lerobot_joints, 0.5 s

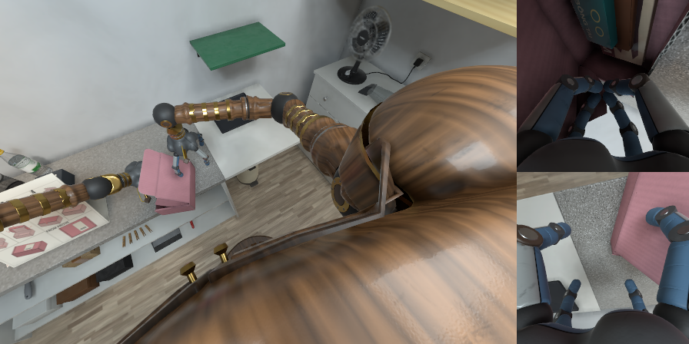R joints 24 65 -89 97 61 -93 35, 659 13 136, 7 0 -100, 81 58 6, 146, tips 0 -83 179, 104 -6 176, 0 83 179, -83 0 179. L joints 52 90 -133 105 16 4 58, 680 147 108, 35 -68 -64, -30 57 -77, 15, tips 0 15 175, 14 0 173, 0 -19 176, -13 0 173. Torso joints 523. Base. Camera 94 -31 849, 40 -24 -88, -51 -86 0
{"right_j1.pos": 24.0, "right_j2.pos": 64.5, "right_j3.pos": -88.7, "right_j4.pos": 96.5, "right_j5.pos": 60.7, "right_j6.pos": -92.6, "right_j7.pos": 35.4, "right_grip.pos": 75, "right_thumb_x.pos": 0.0, "right_thumb_y.pos": -82.6, "right_thumb_z.pos": 179.2, "right_index_x.pos": 104.0, "right_index_y.pos": -6.1, "right_index_z.pos": 175.5, "right_middle_x.pos": 0.2, "right_middle_y.pos": 82.6, "right_middle_z.pos": 179.2, "right_ring_x.pos": -82.9, "right_ring_y.pos": 0.0, "right_ring_z.pos": 179.3, "left_j1.pos": 51.6, "left_j2.pos": 90.2, "left_j3.pos": -133.4, "left_j4.pos": 104.7, "left_j5.pos": 16.2, "left_j6.pos": 3.9, "left_j7.pos": 57.7, "left_grip.pos": 8, "left_thumb_x.pos": 0.0, "left_thumb_y.pos": 15.2, "left_thumb_z.pos": 174.6, "left_index_x.pos": 14.0, "left_index_y.pos": -0.2, "left_index_z.pos": 173.4, "left_middle_x.pos": -0.3, "left_middle_y.pos": -19.3, "left_middle_z.pos": 175.8, "left_ring_x.pos": -12.8, "left_ring_y.pos": 0.2, "left_ring_z.pos": 173.5, "t1.pos": 523.3, "forward.pos": 0.0, "left.pos": 0.0, "turn_left.pos": 0.0}

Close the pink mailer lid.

{"right_j1.pos": 23.5, "right_j2.pos": 64.7, "right_j3.pos": -89.2, "right_j4.pos": 96.5, "right_j5.pos": 59.7, "right_j6.pos": -92.9, "right_j7.pos": 36.6, "right_grip.pos": 75, "right_thumb_x.pos": 0.0, "right_thumb_y.pos": -82.9, "right_thumb_z.pos": 179.2, "right_index_x.pos": 81.5, "right_index_y.pos": 5.5, "right_index_z.pos": 179.4, "right_middle_x.pos": 0.2, "right_middle_y.pos": 82.0, "right_middle_z.pos": 179.2, "right_ring_x.pos": -83.3, "right_ring_y.pos": 0.0, "right_ring_z.pos": 179.3, "left_j1.pos": 51.5, "left_j2.pos": 90.3, "left_j3.pos": -133.4, "left_j4.pos": 104.9, "left_j5.pos": 16.2, "left_j6.pos": 3.3, "left_j7.pos": 57.7, "left_grip.pos": 8, "left_thumb_x.pos": 0.0, "left_thumb_y.pos": 18.2, "left_thumb_z.pos": 176.6, "left_index_x.pos": 17.0, "left_index_y.pos": -0.2, "left_index_z.pos": 175.4, "left_middle_x.pos": 0.6, "left_middle_y.pos": -17.7, "left_middle_z.pos": 176.2, "left_ring_x.pos": -17.4, "left_ring_y.pos": 0.2, "left_ring_z.pos": 175.9, "t1.pos": 523.3, "forward.pos": 0.1, "left.pos": 0.0, "turn_left.pos": 0.0}
